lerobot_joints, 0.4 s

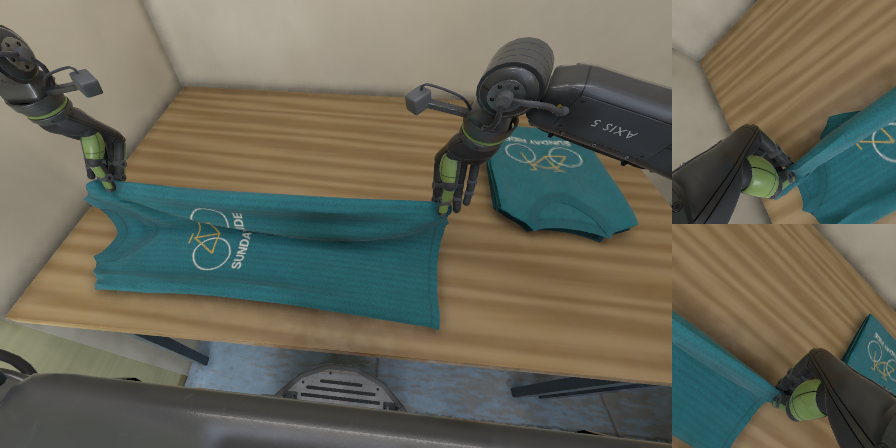R joints 93 43 -86 107 -92 92 -116, 423 -148 123, -50 0 -87, 87 1 -50, 0, tips 15 37 125, 21 51 126, 4 51 127, -13 47 122, -27 49 109. L joints -31 139 -8 89 -35 48 172, 420 463 123, -50 -1 -87, -87 -1 50, 0, tips 16 -37 125, 22 -51 126, 2 -47 125, -13 -47 122, -28 -49 109. Torso joints 347. Base. Head 6 54. Camera 95 8 505, 58 6 -81, 10 -100 0
{"right_j1.pos": 93.0, "right_j2.pos": 42.6, "right_j3.pos": -86.3, "right_j4.pos": 107.3, "right_j5.pos": -92.5, "right_j6.pos": 91.7, "right_j7.pos": -116.0, "right_grip.pos": 0, "right_thumb_x.pos": 15.2, "right_thumb_y.pos": 36.6, "right_thumb_z.pos": 125.3, "right_index_x.pos": 21.4, "right_index_y.pos": 51.4, "right_index_z.pos": 126.0, "right_middle_x.pos": 3.6, "right_middle_y.pos": 51.1, "right_middle_z.pos": 127.3, "right_ring_x.pos": -12.7, "right_ring_y.pos": 46.7, "right_ring_z.pos": 121.8, "right_little_x.pos": -27.4, "right_little_y.pos": 48.8, "right_little_z.pos": 109.2, "left_j1.pos": -30.7, "left_j2.pos": 138.9, "left_j3.pos": -7.8, "left_j4.pos": 88.8, "left_j5.pos": -35.3, "left_j6.pos": 48.0, "left_j7.pos": 171.6, "left_grip.pos": 0, "left_thumb_x.pos": 15.9, "left_thumb_y.pos": -37.1, "left_thumb_z.pos": 124.8, "left_index_x.pos": 22.1, "left_index_y.pos": -50.9, "left_index_z.pos": 125.9, "left_middle_x.pos": 2.5, "left_middle_y.pos": -47.4, "left_middle_z.pos": 124.6, "left_ring_x.pos": -12.7, "left_ring_y.pos": -46.6, "left_ring_z.pos": 121.9, "left_little_x.pos": -28.1, "left_little_y.pos": -48.5, "left_little_z.pos": 109.0, "t1.pos": 347.0, "forward.pos": 0.0, "left.pos": 0.0, "turn_left.pos": 0.0, "pan.pos": 5.6, "tilt.pos": 54.4}

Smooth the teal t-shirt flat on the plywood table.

{"right_j1.pos": 90.5, "right_j2.pos": 40.7, "right_j3.pos": -87.7, "right_j4.pos": 102.5, "right_j5.pos": -95.3, "right_j6.pos": 89.0, "right_j7.pos": -118.8, "right_grip.pos": 0, "right_thumb_x.pos": 21.4, "right_thumb_y.pos": 84.3, "right_thumb_z.pos": 97.7, "right_index_x.pos": 17.9, "right_index_y.pos": 23.3, "right_index_z.pos": 111.0, "right_middle_x.pos": 5.4, "right_middle_y.pos": 34.4, "right_middle_z.pos": 118.0, "right_ring_x.pos": -12.7, "right_ring_y.pos": 47.6, "right_ring_z.pos": 121.8, "right_little_x.pos": -28.0, "right_little_y.pos": 48.6, "right_little_z.pos": 109.5, "left_j1.pos": -38.4, "left_j2.pos": 139.2, "left_j3.pos": -4.2, "left_j4.pos": 83.8, "left_j5.pos": -34.3, "left_j6.pos": 46.7, "left_j7.pos": 171.1, "left_grip.pos": 0, "left_thumb_x.pos": 21.9, "left_thumb_y.pos": -81.5, "left_thumb_z.pos": 97.9, "left_index_x.pos": 17.4, "left_index_y.pos": -24.0, "left_index_z.pos": 111.5, "left_middle_x.pos": 5.6, "left_middle_y.pos": -36.4, "left_middle_z.pos": 118.0, "left_ring_x.pos": -12.7, "left_ring_y.pos": -46.5, "left_ring_z.pos": 121.9, "left_little_x.pos": -27.9, "left_little_y.pos": -49.4, "left_little_z.pos": 109.0, "t1.pos": 347.0, "forward.pos": 0.1, "left.pos": 0.0, "turn_left.pos": 0.0, "pan.pos": 5.6, "tilt.pos": 54.4}
